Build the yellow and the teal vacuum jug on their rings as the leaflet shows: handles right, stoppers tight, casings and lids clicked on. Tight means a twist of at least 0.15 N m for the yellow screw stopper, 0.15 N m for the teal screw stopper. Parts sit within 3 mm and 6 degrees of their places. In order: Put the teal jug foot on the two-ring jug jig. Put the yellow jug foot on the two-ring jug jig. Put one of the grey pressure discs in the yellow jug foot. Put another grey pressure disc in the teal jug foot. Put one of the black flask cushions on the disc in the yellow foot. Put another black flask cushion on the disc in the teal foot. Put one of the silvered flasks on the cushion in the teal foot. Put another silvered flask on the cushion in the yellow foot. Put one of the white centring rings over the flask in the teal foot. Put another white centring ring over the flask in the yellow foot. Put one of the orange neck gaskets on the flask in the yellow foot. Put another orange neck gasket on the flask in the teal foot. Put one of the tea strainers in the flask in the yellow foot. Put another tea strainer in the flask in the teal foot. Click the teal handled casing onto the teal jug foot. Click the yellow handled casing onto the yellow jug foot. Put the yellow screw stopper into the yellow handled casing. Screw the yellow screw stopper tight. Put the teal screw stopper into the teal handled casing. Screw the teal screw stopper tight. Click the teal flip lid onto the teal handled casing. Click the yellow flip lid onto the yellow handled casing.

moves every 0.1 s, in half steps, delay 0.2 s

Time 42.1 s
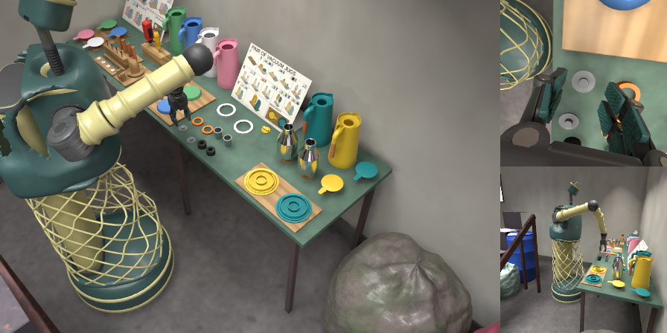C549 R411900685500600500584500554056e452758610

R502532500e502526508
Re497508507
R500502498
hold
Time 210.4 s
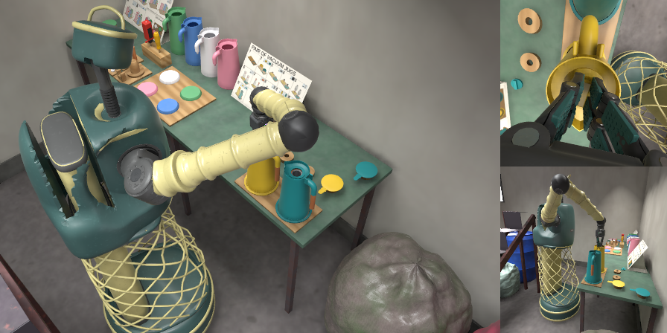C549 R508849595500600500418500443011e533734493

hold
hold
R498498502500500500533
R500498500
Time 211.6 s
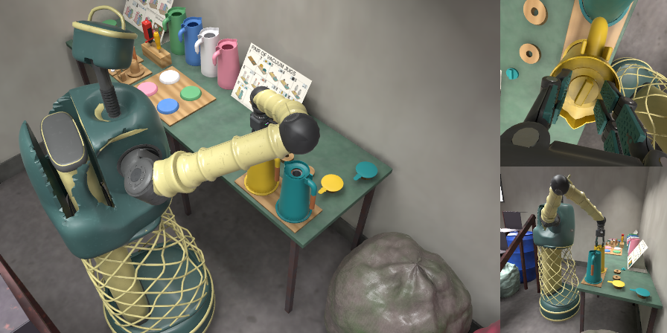C549 R508849595500600500433500425044e534736492

R500502500500398498500e512528491
R498500500500398498500e512528491
R498500500500400500500
R500500500500400500500e508524492
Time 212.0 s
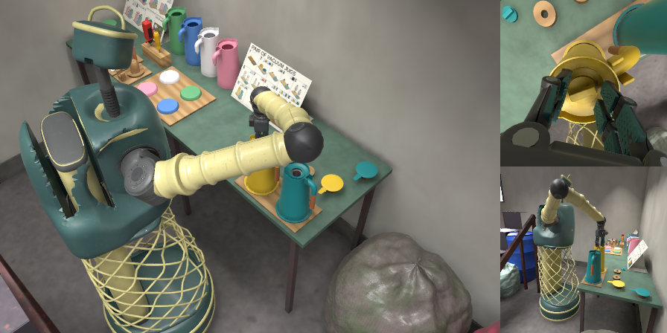C549 R508849595500600500503500400044e537742489

R500502500500398498500e509524494
R498500500500398498500e509524494
R498500500500400500500
R500500500500400500500e507522494
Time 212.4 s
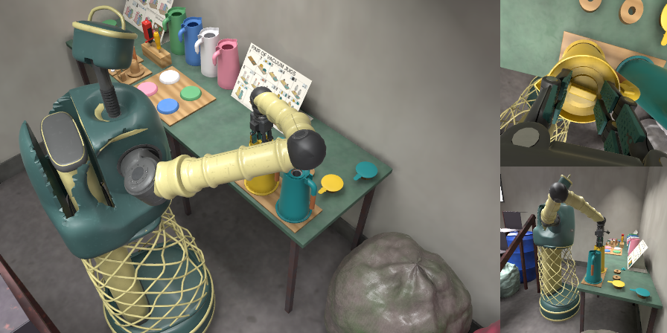C549 R508849595500600500573500432044e539747487

R500500502500398498500e509524494
R500500500500400498500
R498500500500400500500e505520497
R498500500500400500500e507524494
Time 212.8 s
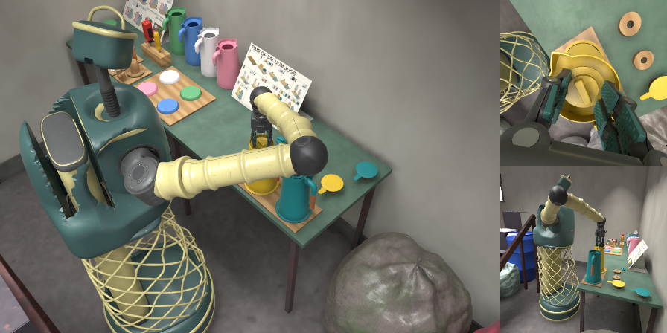C549 R508849595500600500600500502044e540752486

R500500500500398500500e505520497
R500502500500398498500e506518499
R498500502500400498500
R498500500500398500500e503516497
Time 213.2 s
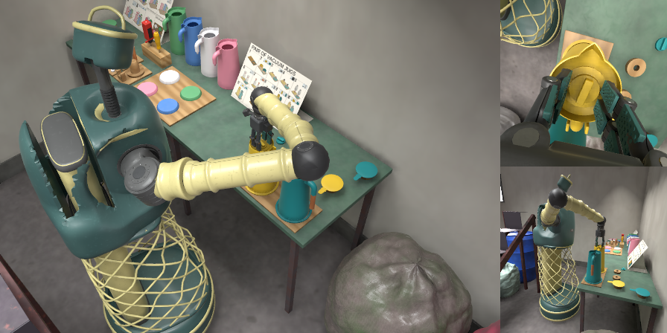C549 R508849595500600500570500572044e542756485

R498500500500400500500e505522495
R500500500500400500500
R500498500500400500500e503514497
R498500500500398498500e505518495
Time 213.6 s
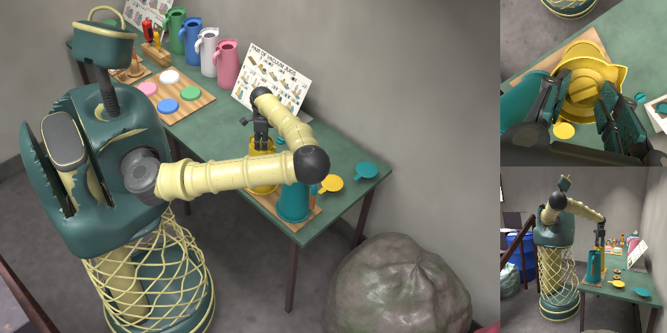C549 R508849595500600500499500600044e543760484

R500502500500398498500e505520497
R500500500500398500500
R500500500500400500500e503514495
R498500500500400500500
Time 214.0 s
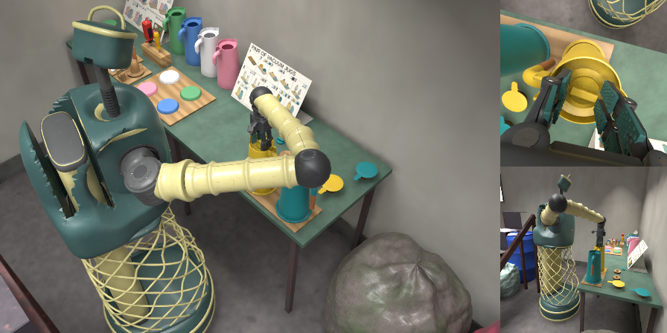C549 R508849595500600500429500570044e544764484

R498500500500406500500e502512500
R500498502500422500500
R500500500500446500500e502510500
R498500500500474500500
